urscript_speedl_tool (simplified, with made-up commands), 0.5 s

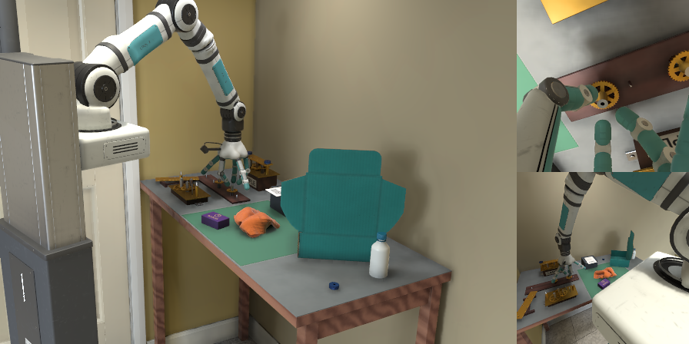R -78 603 1868, 0 100 0, 70 0 71, 28, tips 0 -22 147, 113 -37 129, 13 17 146, -13 18 146, -112 -37 129. Camera 663, 1 29 96, 100 -2 0

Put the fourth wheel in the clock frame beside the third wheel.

speedl(in_tool([0.000, -0.001, 0.030, 0.00, 0.00, -0.01]), a=5)
rq_move(239)
set_thumb([0.000, 0.017, 0.000])
set_index([0.000, 0.000, 0.000])
set_middle([-0.011, -0.012, 0.000])
set_ring([0.009, -0.012, 0.000])
set_little([0.000, 0.000, 0.000])
